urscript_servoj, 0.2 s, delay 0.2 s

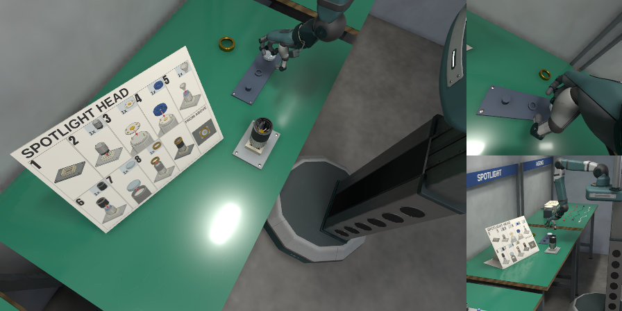R joints 16 77 116 -50 14, 470 -94 94, 6 13 -99, 89 -45 -1, 32, tips 15 14 110, 15 79 111, 6 44 74. Torso joints 908. Camera 345 534 757, 11 -39 -92, -89 -45 8
servoj([0.2790, 1.3365, 2.0167, -0.8659, 0.2390])
rq_move(169)
set_thumb([0.015, 0.014, 0.110])
set_index([0.015, 0.079, 0.111])
set_middle([0.006, 0.044, 0.074])
set_torso([0.908])

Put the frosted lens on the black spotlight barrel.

servoj([0.4365, 1.4267, 1.8011, -0.7480, 0.2740])
rq_move(164)
set_thumb([0.015, 0.013, 0.110])
set_index([0.015, 0.081, 0.111])
